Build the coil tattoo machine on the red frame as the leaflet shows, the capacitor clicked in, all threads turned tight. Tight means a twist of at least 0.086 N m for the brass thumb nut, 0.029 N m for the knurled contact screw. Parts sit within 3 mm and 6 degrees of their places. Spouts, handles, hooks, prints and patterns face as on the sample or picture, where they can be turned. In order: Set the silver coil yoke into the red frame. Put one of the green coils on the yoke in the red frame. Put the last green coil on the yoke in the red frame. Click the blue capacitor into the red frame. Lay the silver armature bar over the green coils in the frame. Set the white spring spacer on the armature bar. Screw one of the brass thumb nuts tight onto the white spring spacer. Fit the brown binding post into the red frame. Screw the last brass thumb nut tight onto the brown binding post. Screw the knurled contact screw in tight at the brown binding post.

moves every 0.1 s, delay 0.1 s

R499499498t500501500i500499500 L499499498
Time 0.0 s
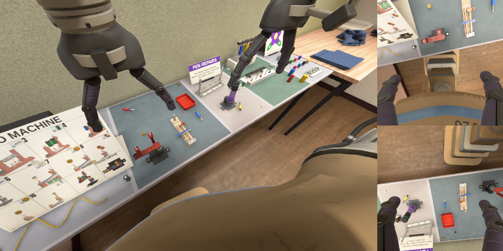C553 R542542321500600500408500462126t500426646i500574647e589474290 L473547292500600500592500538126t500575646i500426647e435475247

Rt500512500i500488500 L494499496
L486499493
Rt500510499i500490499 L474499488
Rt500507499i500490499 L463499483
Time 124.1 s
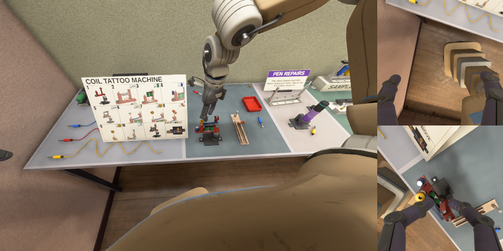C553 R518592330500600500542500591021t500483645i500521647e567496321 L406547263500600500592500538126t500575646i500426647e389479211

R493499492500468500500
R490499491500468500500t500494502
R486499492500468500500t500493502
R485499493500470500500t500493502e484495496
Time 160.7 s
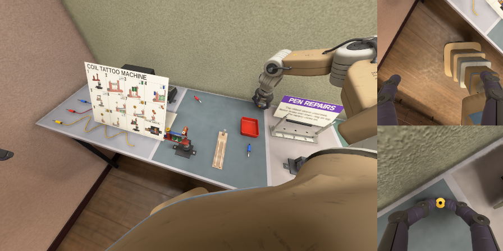C553 R603629382531591526562501422011t500486646i500514646e601536322 L406547263500600500592500538126t500575646i500426647e388479211

Ri500483493
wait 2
R501492497
R501481497498499499500
R496466496496492500500t500510496i500485494
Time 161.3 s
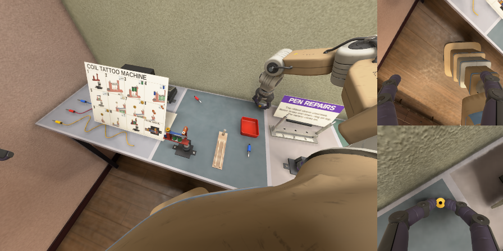C553 R603626381532591525563500422011t500487646i500514646e601535322 L406547263500600500592500538126t500575646i500426647e388479211

R489457492492483501500t500506498i500491497
R476462483490476501500i500492497
R464472476489472501500t500507497i500489496
R456480472489470502500t500509496i500487495
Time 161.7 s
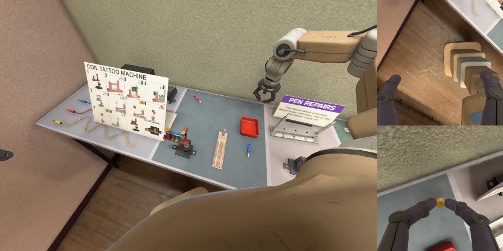C553 R595612376523595522583493445012t500486646i500515647e605527319 L406547263500600500592500538126t500575646i500426647e388479211

R454483471490470503500t500510496i500486494
R453484470491470503500t500511495i500484493e495487501
R453483470492470503500t500512495i500482492e493482501
R453483469492470504500e491483502
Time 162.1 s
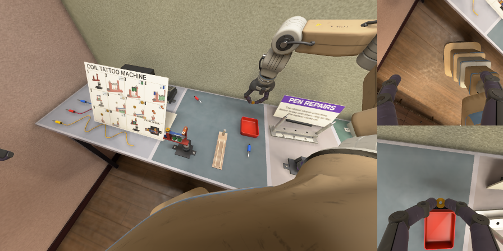C553 R576606364511598518598491485011t500487646i500514646e605522318 L406547263500600500592500538126t500575646i500426647e388479211

R453484469493470504500e492486502
R454484470494471505500e489486503
R454484470495470505500e489483502
R454484470496470505500e488485503
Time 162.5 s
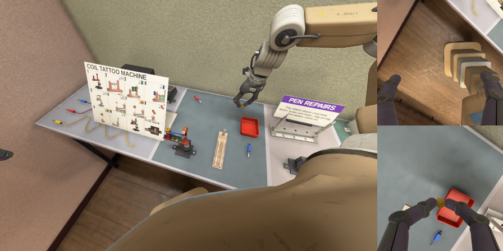C553 R557600353499599513596497527011t500487646i500514646e601515319 L406547263500600500592500538126t500575646i500426647e388479211

R454485470497470506500e486489504
R454485470498470507500e486491504
R453484470499470507500e486490504
R453484469500470507500
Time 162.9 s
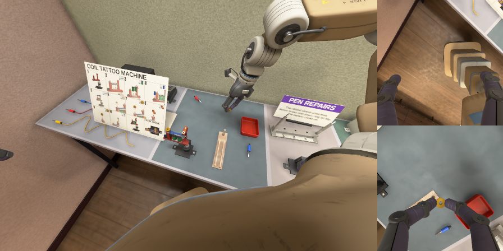C553 R538594341487599508576505564011t500487646i500514646e596510320 L406547263500600500592500538126t500575646i500426647e388479211

R454484470501470507500
R453484469502469508500
R453484470503470509500
R454485470503471509500
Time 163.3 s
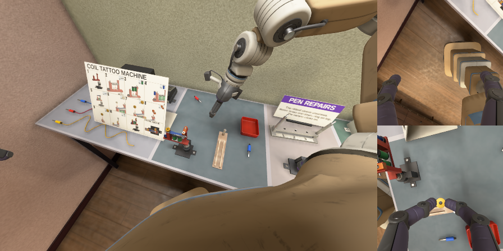C553 R519588329475597503542508590011t500487646i500514646e589507322 L406547263500600500592500538126t500575646i500426647e389479211

R456485471504472509500e478492504
R456486471505472509500t500509496i500485494e476492504
R460488474506474509500t500511496i500483493e477495504
R474499482505479507500t500511495i500482492e486503505
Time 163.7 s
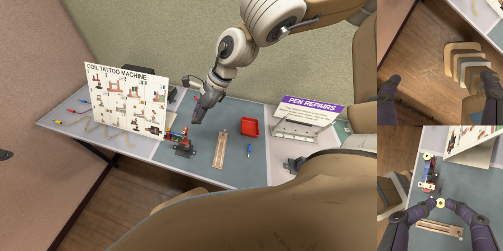C553 R501583318464593498505504600011t500487646i500514646e579504324 L406547263500600500592500538126t500575646i500426647e389479211

R487506490504485506500
R497507496502492503500t500510496i500484493
R500502499t500506498i500489496
R501499499500500501500t500505498i500492497
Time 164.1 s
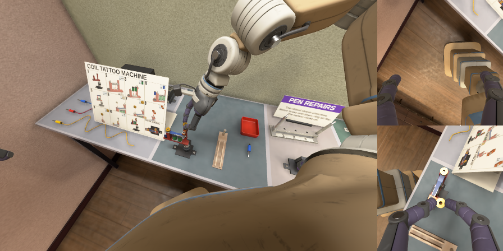C553 R497585315460592496490500599011t500486646i500514646e578506325 L406547263500600500592500538126t500575646i500426647e389479211

R501499499
hold
hold
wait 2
R502499499
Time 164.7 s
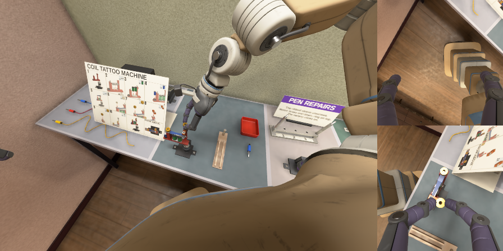C553 R497585315459591496490500600012t500486646i500515646e578506325 L406547263500600500592500538126t500575646i500426647e389479211

hold
hold
hold
R500501499
R500503499
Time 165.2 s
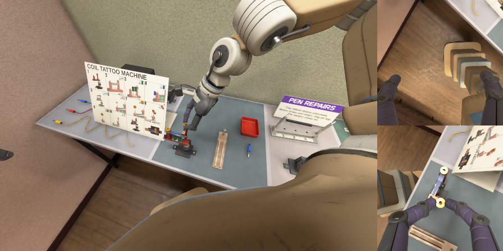C553 R498585315459591496490500600012t500486646i500515646e578507325 L406547263500600500592500538126t500575646i500426647e389479211

R501504499
R501503499
R501502499
R500502499
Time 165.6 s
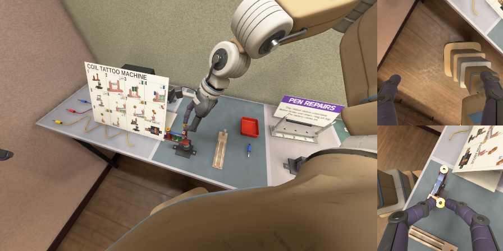C553 R498587315460591496490500600012t500486646i500515646e578508326 L406547263500600500592500538126t500575646i500426647e389479211

R500502499
R501502499
hold
hold
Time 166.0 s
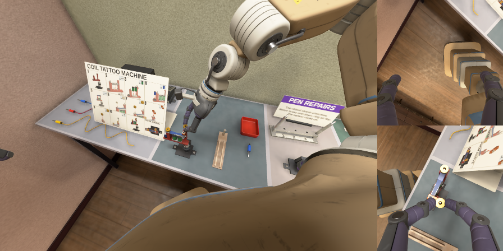C553 R498588315459591496490500600012t500486646i500514646e578508326 L406547263500600500592500538126t500575646i500426647e389479211

Rt500507498i500490497
Rt500508497i500488496
Rt500509497i500487495
Rt500511496i500485494
Rt500508497i500488496
Rt500503499i500496499
Rt500499500i500501500
Rt500496500i500503500
Rt500495500i500505500
Rt500493500i500507500
Rt500496500i500504500
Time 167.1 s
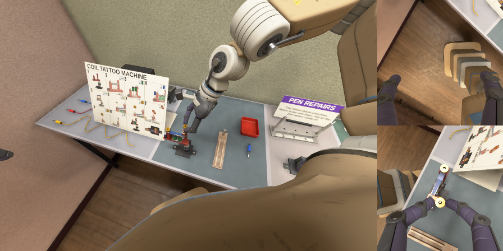C553 R498588315460591496490500600020t500481646i500518647e578508326 L406547263500600500592500538126t500575646i500426647e389479211

hold
R500499499
hold
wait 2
R500498499500500494500
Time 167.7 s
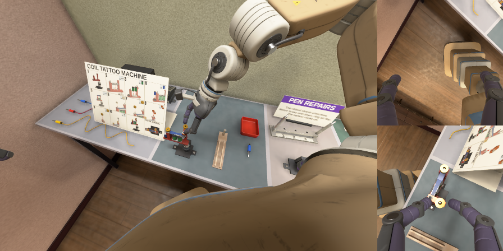C553 R498588315459591496490500600026t500478646i500521647e578508326 L406547263500600500592500538126t500575646i500426647e389479211

R499498499501500487500
R496498499502500479500
R495497498503500474500
R496497498503500476500
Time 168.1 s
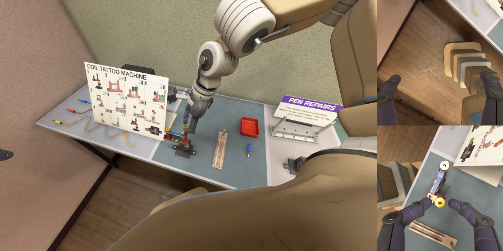C553 R497588316480598497490501600026t500478646i500521647e559501323 L406547263500600500592500538126t500575646i500426647e388479211

R498498498502500484500
R500499499501500491500
hold
hold
